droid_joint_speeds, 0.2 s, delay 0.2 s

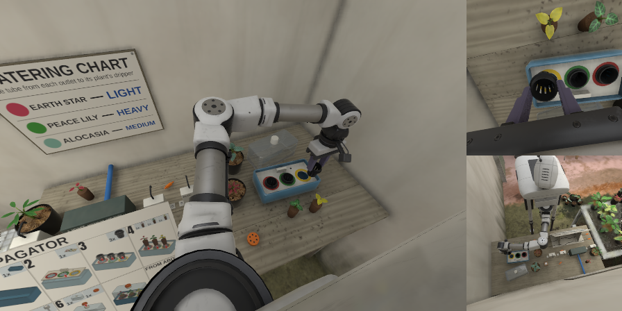R joints 12 98 95 94 82 84 75, 521 -464 951, -1 0 -100, -1 100 0, 42. Torso joints 675. Base. Camera 244 -28 1465, 62 -24 -74, -36 -93 0

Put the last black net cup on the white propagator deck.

[-0.02, -0.01, 0.01, -0.03, 0.01, -0.01, 0.05, 0.66, 0.000, 0.000, 0.000, 0.00]
